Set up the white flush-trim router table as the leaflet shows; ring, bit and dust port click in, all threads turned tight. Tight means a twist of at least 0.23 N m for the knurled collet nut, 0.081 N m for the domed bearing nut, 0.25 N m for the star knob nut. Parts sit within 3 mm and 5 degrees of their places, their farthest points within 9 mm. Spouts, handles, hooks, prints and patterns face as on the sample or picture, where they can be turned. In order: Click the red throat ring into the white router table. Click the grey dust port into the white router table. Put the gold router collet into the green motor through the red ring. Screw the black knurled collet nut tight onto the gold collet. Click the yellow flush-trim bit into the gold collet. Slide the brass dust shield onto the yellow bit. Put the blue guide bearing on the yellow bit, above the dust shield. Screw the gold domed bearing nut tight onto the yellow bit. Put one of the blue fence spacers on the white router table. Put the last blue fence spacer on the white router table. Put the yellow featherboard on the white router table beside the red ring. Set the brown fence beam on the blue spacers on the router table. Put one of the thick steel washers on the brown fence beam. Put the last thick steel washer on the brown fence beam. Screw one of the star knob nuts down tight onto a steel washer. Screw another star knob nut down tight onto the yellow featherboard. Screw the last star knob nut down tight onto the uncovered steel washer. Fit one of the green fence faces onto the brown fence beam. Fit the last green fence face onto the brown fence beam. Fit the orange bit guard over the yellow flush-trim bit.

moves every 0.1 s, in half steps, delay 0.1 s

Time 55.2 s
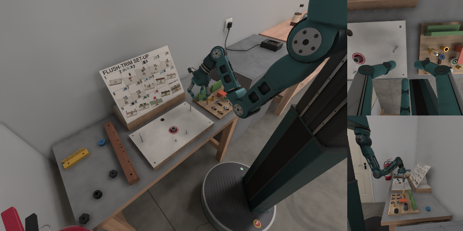C547 R534647432500600500600500509048t500468652i528516652m472516652e572625381

R582506574502508499500
R581506573499508498500
R581510573499508498500
R578514572502508499500
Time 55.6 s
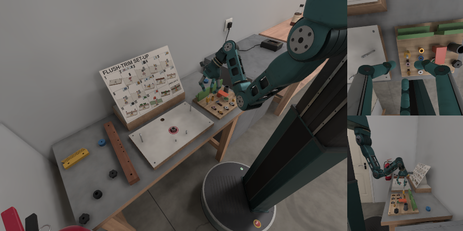C547 R551649447500600499600500503048t500468652i528516652m472516652e577622390

R578522572502508499500
R577528570502506499500
R579532569502506499500
R576534569502508499500
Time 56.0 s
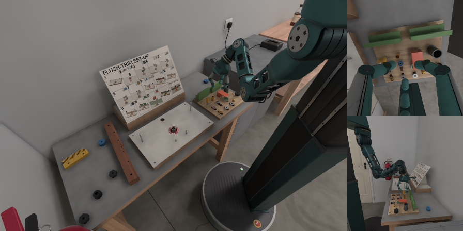C547 R568655462500600500600500498048t500468652i528516652m472516652e584618398

R571532564502508499500
R566528559502506499500
R550520545502504499500
R535514531500504500500
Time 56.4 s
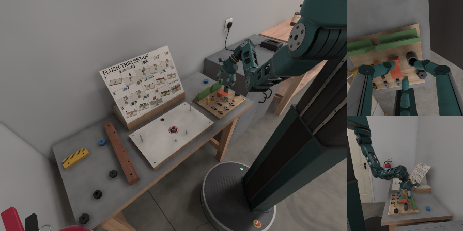C547 R579660473500600500600500494048t500468652i528516652m472516652e590612407

R515508514
R505502504
R499500498502500499500
hold
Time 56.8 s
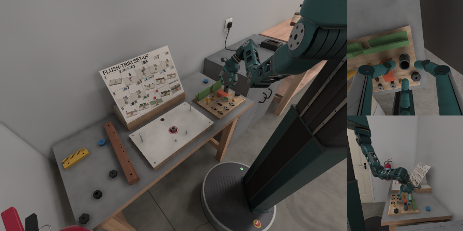C547 R582661475500600500600500493048t500468652i528516652m472516652e591610408

hold
R500514500
R500528500
R499540498
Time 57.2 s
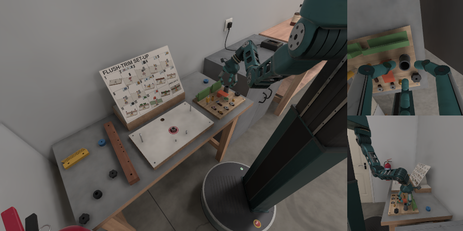C547 R582664475500600500600500493048t500468652i528516652m472516652e591611408

R499542498
R499538498
R499526498
R500512500
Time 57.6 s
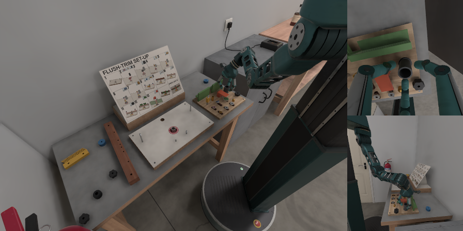C547 R581672474500600500600500493048t500468652i528516652m472516652e591611408

R500504500
hold
Rt500503500i498499500m502499500
Rt500505500i496498500m504498500
hold
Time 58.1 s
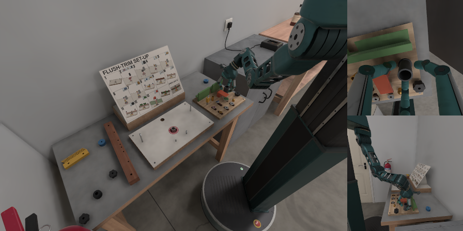C547 R581672474500600500600500493044t500470652i526515652m474515652e591611408

Rt500505500i496498500m504498500
Rt500505500i496498500m504498500
Rt500505500m504498500
Rt500505500i496498500m504498500
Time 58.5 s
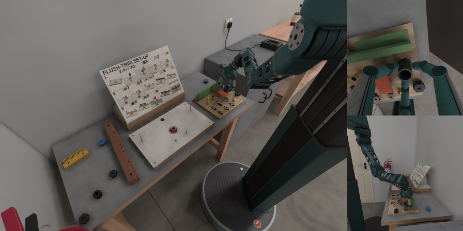C547 R581672474500600500600500493033t500476652i522513652m478513652e591611408

Rt500505500i496498500m504498500
Rt500500501m501499500
Rt500504498i496498498m505497498
Rt500512494i486492493m515491492
Rt500520490i477487487m524486486
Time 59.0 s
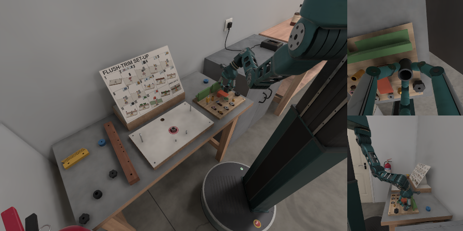C547 R581672474500600500600500493028t500479652i519511652m480511652e591611408

Rt500521489i475485484m526485484
hold
Ri476486485
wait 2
R500482500
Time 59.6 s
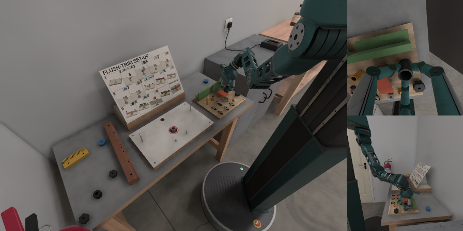C547 R581672474500600500600500493026t500480652i519511651m481511652e591611408

R499462498
R492440495
R481428488500498500500
R457424475500496500500
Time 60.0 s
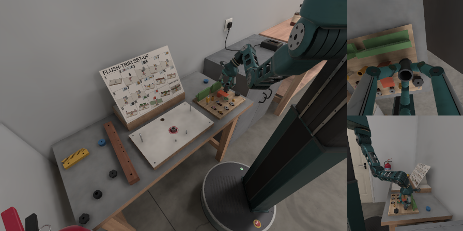C547 R580661473500600501600500494026t500480652i519511651m481511652e590612407

R433430463498494501500
R417446452497494499500
R410460447499492498500
R406468444500492500500
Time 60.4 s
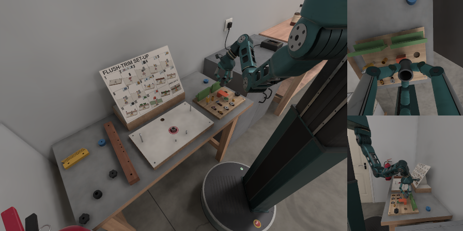C547 R566649466501600500600499497026t500480652i519511651m481511652e582615402

R405468447498492501500
R404470446498492501500
R404474446498492501500
R404480446498492501500
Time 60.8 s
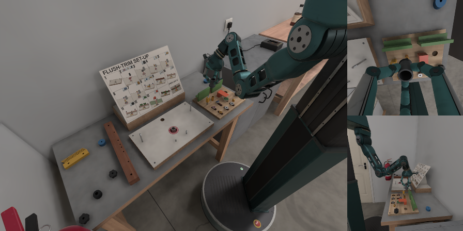C547 R543642453501600500600499504026t500480652i519511651m481511652e574618398

R403484447500492500500
R402490445500492500500
R403492444499492503500
R403498444499494503500
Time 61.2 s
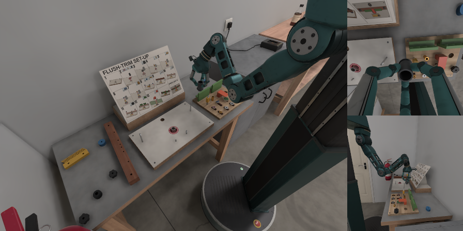C547 R525640443501600500600499509026t500480652i519511651m481511652e564618393

R403506444500494500500
R406522444500492500500
R408534448499492503500
R411544449499492503500
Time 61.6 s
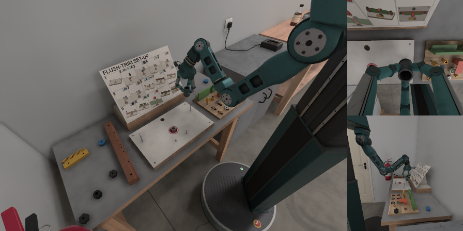C547 R505643431501600500599499515026t500480652i519511651m481511652e556618388

R411546449500492500500
R414548449500494500500
R414548449501494502500
R418546453501492502500
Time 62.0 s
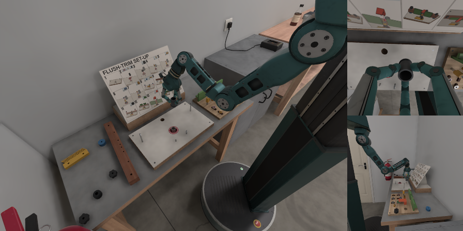C547 R486653420501600500598499519026t500480652i519511651m481511652e549617382

R427542460501492502500
R451540473
R476534487
R492520495
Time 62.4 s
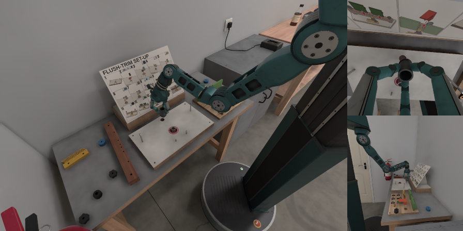C547 R473662412501600500597499524026t500480652i519511651m481511652e544616380

hold
R501500502
hold
R500502500499500503500
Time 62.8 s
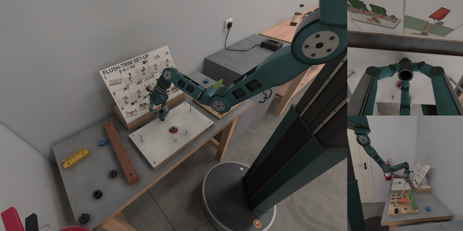C547 R473663412501600500597499524026t500480652i519511651m481511652e544616380

R502504499502500508500
R505508497507500515500
R505510497508500521500
R505512497507500519500
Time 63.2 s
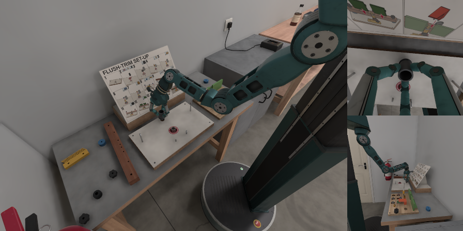C547 R473665412491600504597508524026t500480652i519511651m481511652e549620377

R503510498504500511500
R502508499
R502506499
R503504498
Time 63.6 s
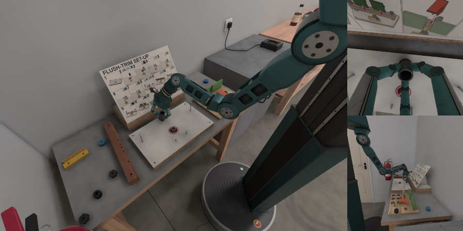C547 R473666412486599506596512524026t500480652i519511651m481511652e552621375

R505502497
R507502496
R502500499496500493500
R497500502493500485500
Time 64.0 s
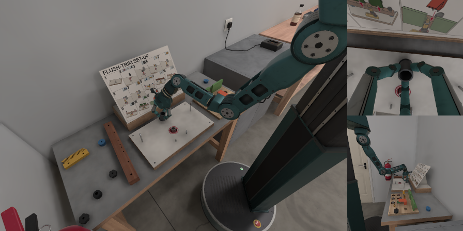C547 R474667411487599505597511524026t500480652i519511651m481511652e552621375

R491500505491500482500
R490502503491500482500
R490502503495500487500
R492502502
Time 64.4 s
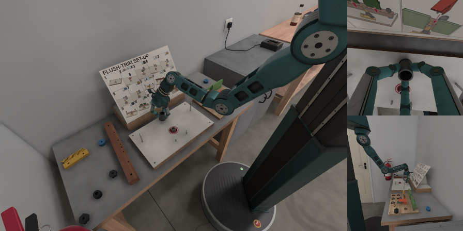C547 R473667412499600499597501523026t500480652i519511651m481511652e545616380

R497502502
hold
hold
R500510500t500528483i466481475m534479474
